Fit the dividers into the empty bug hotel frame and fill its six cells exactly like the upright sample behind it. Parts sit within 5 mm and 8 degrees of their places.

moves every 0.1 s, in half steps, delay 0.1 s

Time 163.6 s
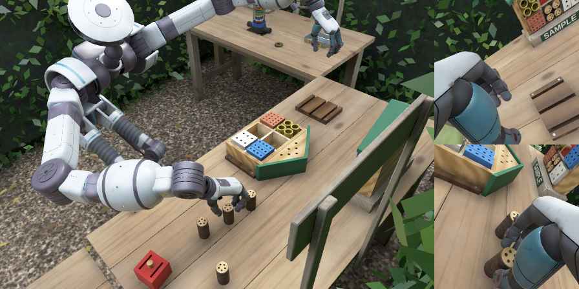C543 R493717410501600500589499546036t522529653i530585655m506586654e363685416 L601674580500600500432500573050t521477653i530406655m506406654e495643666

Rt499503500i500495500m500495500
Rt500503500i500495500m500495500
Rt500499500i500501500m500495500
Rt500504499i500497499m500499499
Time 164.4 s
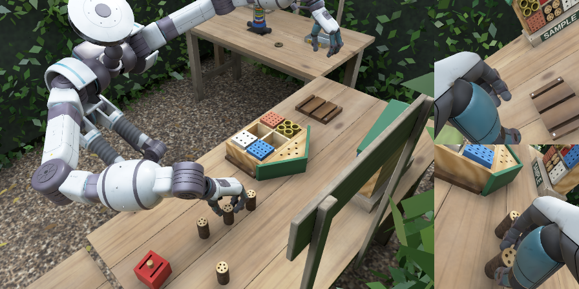C543 R493716410500600500589500547028t521532653i530580654m505580654e364685416 L601674580500600500432500573050t521477653i530406655m506406654e495643666

R501414503t502516496m501494498e512462502
R503410511i499489497e514460503
R507418524500502500500t502517496
R515440552500510500500i499488497
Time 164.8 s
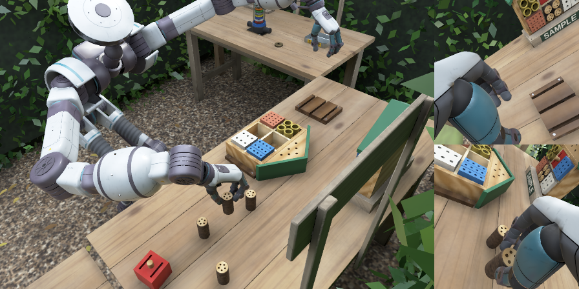C543 R493700411501600500588499547027t521533653i530580654m506580654e366677416 L601674580500600500432500573050t521477653i530406655m506406654e495643666

R522460580500518500500t502518496
R526482598500522500500t502519495i499487496m500493498
R528492604500524500500t502522494i500485495e510488503
R528500604500526500500e511482504
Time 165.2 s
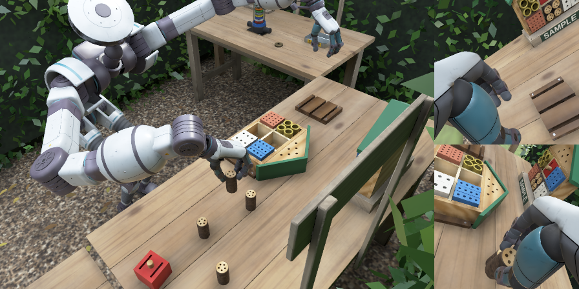C543 R497691426500600499593500536027t521533653i530580655m506580654e368674417 L601674580500600500432500573050t521477653i530406655m506406654e495643666

R528500604500528500500e521482507
R528498607501528498500t503522494e531488510
R528498607501526498500e536488513
R528500607500526500500e545482518
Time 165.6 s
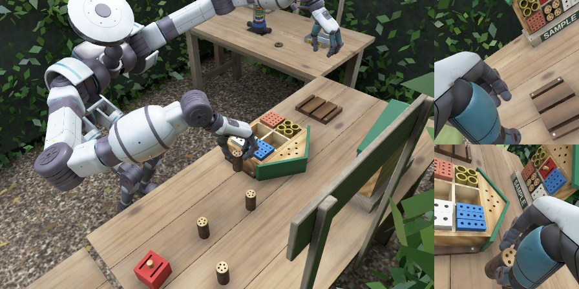C543 R503691448500600499599500517026t521533653i531579654m505580654e373670418 L601674580500600500432500573050t521477653i530406655m506406654e495644666

R528498607500526500500e554480522
R528498607501526498500e555476525
R529500605501528498500
R528498604500528500500
